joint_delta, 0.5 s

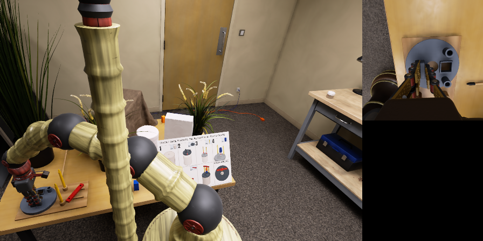R joints -63 59 17 55 0 49 -38, 374 685 44, 0 0 -100, 98 20 0, 11. Torso joints 234. Base. Camera -303 134 943, 83 -13 -54, -11 -99 7

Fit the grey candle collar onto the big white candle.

R500480500512500507500489
